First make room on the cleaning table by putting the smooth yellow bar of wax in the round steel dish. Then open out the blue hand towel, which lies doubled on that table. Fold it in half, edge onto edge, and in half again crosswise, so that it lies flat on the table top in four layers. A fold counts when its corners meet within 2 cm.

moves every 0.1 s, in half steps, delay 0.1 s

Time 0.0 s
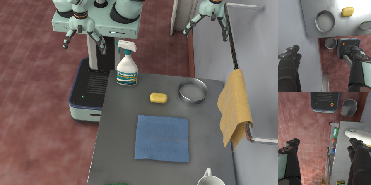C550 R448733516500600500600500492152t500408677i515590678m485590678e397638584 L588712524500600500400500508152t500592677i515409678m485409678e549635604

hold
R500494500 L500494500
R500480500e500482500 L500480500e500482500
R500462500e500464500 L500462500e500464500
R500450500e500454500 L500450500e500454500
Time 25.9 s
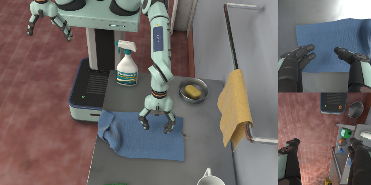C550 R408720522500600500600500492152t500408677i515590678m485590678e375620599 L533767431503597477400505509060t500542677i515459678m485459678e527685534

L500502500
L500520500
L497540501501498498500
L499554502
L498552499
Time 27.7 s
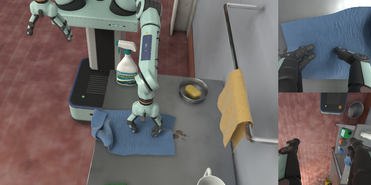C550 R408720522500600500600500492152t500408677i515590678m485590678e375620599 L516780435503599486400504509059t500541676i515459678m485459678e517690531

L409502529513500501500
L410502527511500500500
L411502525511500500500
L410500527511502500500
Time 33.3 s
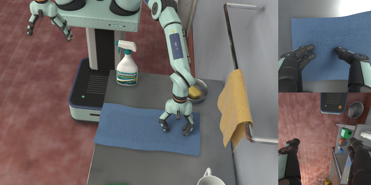C550 R408720522500600500600500492152t500408677i515590678m485590678e375620599 L558781437503598479400505508060t500542677i515459678m485459678e540691536

L520506498
hold
hold
hold
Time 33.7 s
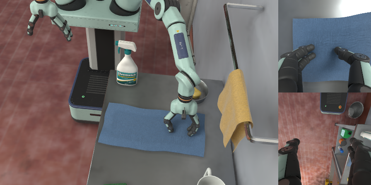C550 R408720522500600500600500492152t500408677i515590678m485590678e375620599 L562780436503597477400505508060t500542677i515459678m485459678e541691537

L503472499t500496500i500503500m500503500
L509444499t500495500i500505500m500505500
L538428499494500498500t500495499
L566436502491500496500t500499499i500501500m500501499
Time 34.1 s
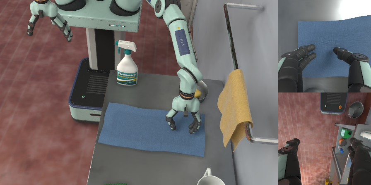C550 R408720522500600500600500492152t500408677i515590678m485590678e375620599 L565771436504597476400506508052t500538677i515463678m485463678e542687538

L585450504488500497500t500489498i500508499m500508498
L577464503490500498500t500499500i500501500m500502500
L549478502t500496500i500504500m500504500
L515492500496500498500t500504501i500499501m500499501
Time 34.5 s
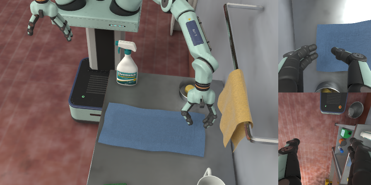C550 R409720522500600500600500492152t500408677i515590678m485590678e375620599 L580763437506595469401508507044t500533676i515466678m485466678e549684542

Lm500499500
L498500499i500499500
Lm500499500
L499514497
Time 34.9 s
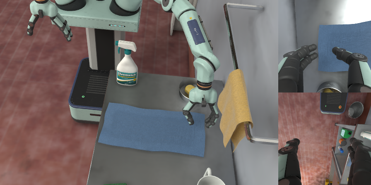C550 R408720522500600500600500492152t500408677i515590678m485590678e375620599 L580763437506595469401509507047t500536676i515466678m485466678e549683542

L495538496499504502500
L494562493497506501500
L494572493497506501500
L495564496497504501500
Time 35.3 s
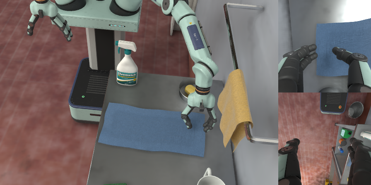C550 R408720522500600500600500492152t500408677i515590678m485590678e375620599 L579774435504594468401508510047t500536676i515466678m485466678e550689541

L496548498
L499526497498502499500
L498512499
hold
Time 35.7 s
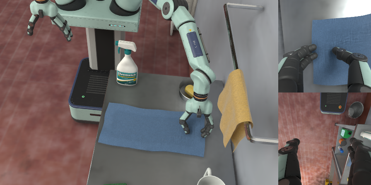C550 R408720522500600500600500492152t500408677i515590678m485590678e375620599 L579780435504594466401508512047t500535676i515466678m485466678e550692540

hold
Lt500499500i500502500m500501500
Lt500496500i500505500m500505500
L500506500
Lt500496500i500505500
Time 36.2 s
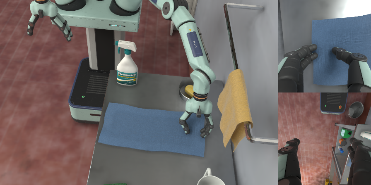C550 R408720522500600500600500492152t500408677i515590678m485590678e375620599 L579780435504594466401508512041t500533676i515469678m485468678e550692540

L502506501t500496500i500505500m500505500
Lt500496500i500505500
Lt500496500i500505500m500505500
Lt500496500i500505500m500505500
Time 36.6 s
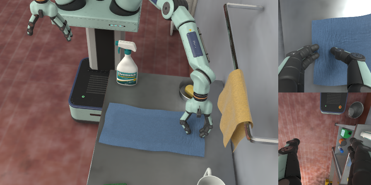C550 R408720522500600500600500492152t500408677i515590678m485590678e375620599 L579780435504594466401508512033t500529676i515475678m485472678e550692540

Li500505500
Lt500496500i500505500m500505500
L499508502i500505500m500505500
Lt500496500i500505500
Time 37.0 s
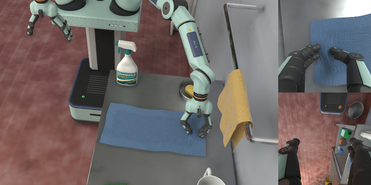C550 R408720522500600500600500492152t500408677i515590678m485590678e375620599 L579780435504594466401508512026t500526676i515480678m485475678e550692540

L499506502t500496501i500505500m500505500
Li500505500m500505500
Lt500496500i500505500m500505500
L500508500t500495500i500505500m500506500
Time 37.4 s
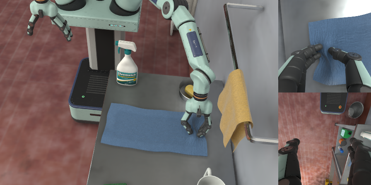C550 R408720523500600500600500492152t500408677i515590678m485590678e375620599 L579780435504594466401509512017t500522677i515486678m485478679e550692540

Lt500494500i500505500m500506500
Li500505500m500507499
Lt500495500i500505500m500507499
L499508502t500494500i500506500m500506500
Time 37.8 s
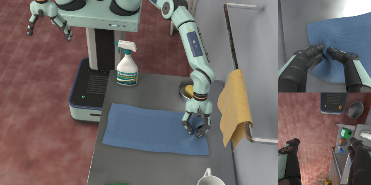C550 R408720523500600500600500492152t500408677i515590678m485590678e375620599 L579780435504594466401509512007t500517677i515491679m485484678e550692540

Li500506500m500505500
Lt500496499i500503499m500503499
Lt500491496i500507497m500507497
Lt500487495i500510496m500510497
Lt500487495i500510496m500511497
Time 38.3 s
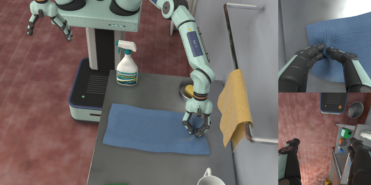C550 R408720523500600500600500492152t500408677i515590678m485590678e375620599 L579780435504594466401509512004t500515677i515494678m485484679e551692540

L499506502m500510497
hold
hold
hold
L493482501
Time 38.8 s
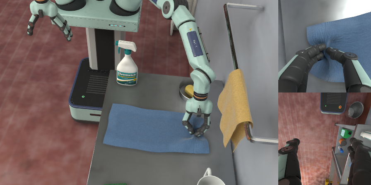C550 R408720523500600500600500492152t500408677i515590678m485590678e375620599 L579780435504594466401508512001t500515677i515496678m485486679e551692540

L484462502502500501500
L471448503t500488495
L465450507m500508497
L476466505
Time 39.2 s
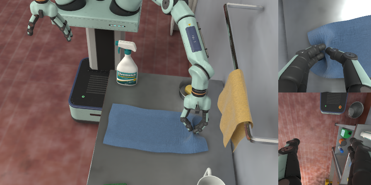C550 R408720522500600500600500492152t500408677i515590678m485590678e375620599 L574771436504594466401508512001t500515677i515495678m485487678e549683542

hold
L500502500502500501500
L500502500
hold
